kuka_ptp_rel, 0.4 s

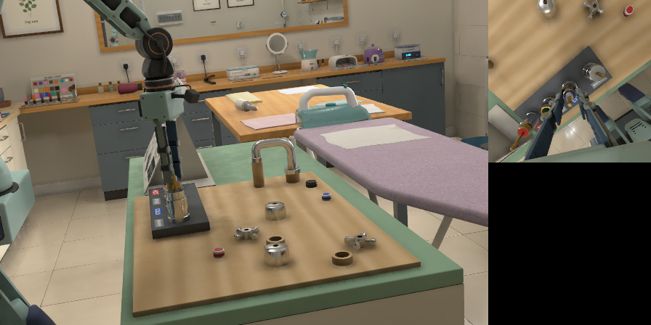R joints -11 16 3 122 -2 41 41, 411 95 121, 1 0 -100, -44 -90 0, 30. Torso joints 377. Base. Camera 365 -1171 436, 16 96 -24, 98 -19 -10

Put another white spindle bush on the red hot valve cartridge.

PTP_REL {A1 -1.60, A2 -4.16, A3 -0.16, A4 -4.76, A5 0.49, A6 8.94, A7 5.26}
GRIP(38.0)
